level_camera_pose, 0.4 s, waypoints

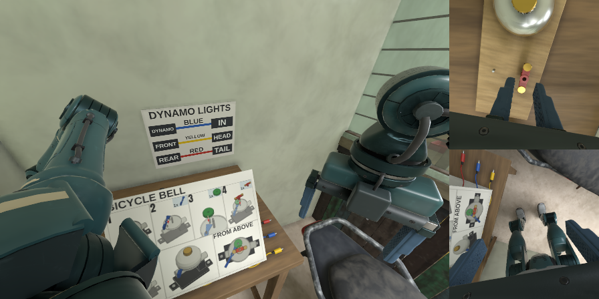R 194 252 168, 0 100 0, 79 0 -62, 110. L -531 519 387, 0 100 -1, 99 0 14, 27. Base. Camera 589, 0 51 86, 100 0 0
R549563292500600500579500438110 L367630347500600499599500514027 B500500500

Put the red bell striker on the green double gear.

R548563292 L367637347500600500599500514027
